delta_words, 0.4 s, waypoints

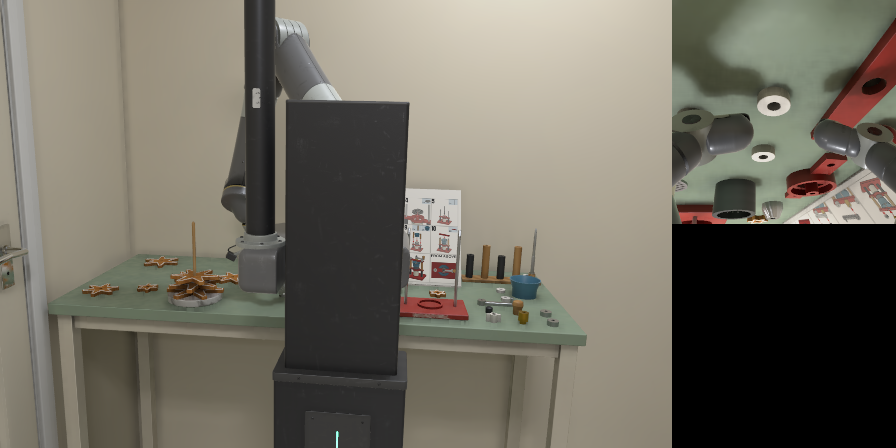R -132 463 1473, 39 91 15, -16 -9 98, 39, tips 0 -32 158, 30 124 157, 0 30 160, -30 122 159. Base. Camera 491, 0 19 98, 100 -2 0

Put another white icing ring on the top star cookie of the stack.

R right 4 down 7 near 3 tipaway 0 open 1t500500500i500500500m500501500r500503498 B500500500
